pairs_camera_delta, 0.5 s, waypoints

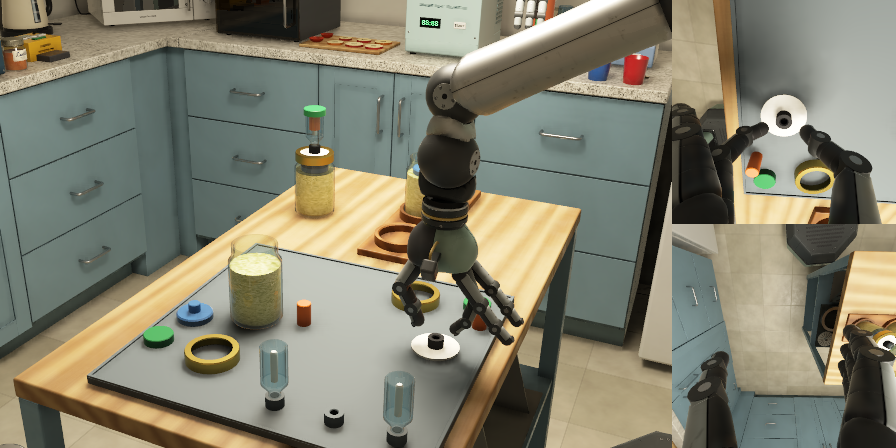R 427 -449 1734, -1 92 40, -33 38 -87, 126, tips 0 -75 145, 23 74 147, 0 74 147, -23 74 147. L 138 130 1092, -1 92 40, -92 -16 35, 35, tips 0 27 145, 23 -99 132, 0 -26 147, -23 -102 129. Base. Camera 615, 1 -92 -40

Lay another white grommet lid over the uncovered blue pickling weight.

R: position x=+0 y=+0 z=+0 rotation rx=-0.1 ry=+0.0 rz=+0.0 | L: position x=+0 y=+20 z=+8 grip=-9 thumb thumb_x=+0 thumb_y=-4 thumb_z=+0 index index_x=+0 index_y=-4 index_z=-3 middle middle_x=+0 middle_y=+6 middle_z=+0 ring ring_x=+0 ring_y=+0 ring_z=+0 | base forward=+0 left=+0 turn_left=+0.0
